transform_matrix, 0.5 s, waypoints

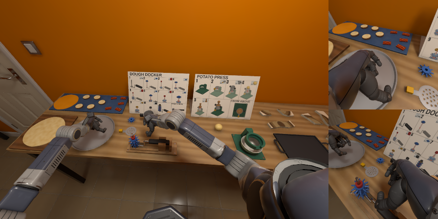R 518 2 135, -5 51 -86, 99 11 1, 26, tips 16 18 107, 16 76 108, 6 43 74, -10 40 64, -21 39 59. L 640 248 81, 23 -50 -83, -90 -43 0, 37, tips 15 -11 113, 15 -82 114, 6 -43 74, -10 -40 66, -21 -39 59. Base. Head -12 46. Camera 113 -17 694, 68 -15 -72, -21 -98 0
right matrix: -0.101 0.994 -0.051 0.518 0.854 0.113 0.508 0.002 0.511 0.008 -0.860 0.135; gripper: 0.026; thumb: 0.016 0.018 0.107; index: 0.016 0.076 0.108; middle: 0.006 0.043 0.074; ring: -0.010 0.040 0.064; little: -0.021 0.039 0.059
left matrix: 0.356 -0.905 0.234 0.640 -0.752 -0.426 -0.503 0.248 0.554 0.003 -0.832 0.081; gripper: 0.037; thumb: 0.015 -0.011 0.113; index: 0.015 -0.082 0.114; middle: 0.006 -0.043 0.074; ring: -0.010 -0.040 0.066; little: -0.021 -0.039 0.059
base: 0.000 0.000 0.000
head: -0.213 0.798

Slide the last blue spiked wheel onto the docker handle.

right matrix: 0.279 0.936 0.214 0.525 0.740 -0.352 0.573 -0.113 0.611 -0.001 -0.791 0.170; gripper: 0.027; thumb: 0.016 0.017 0.107; ring: -0.010 0.040 0.066; little: -0.021 0.039 0.060
left matrix: 0.196 -0.974 0.117 0.709 -0.832 -0.228 -0.505 0.110 0.519 0.002 -0.855 0.037; gripper: 0.036
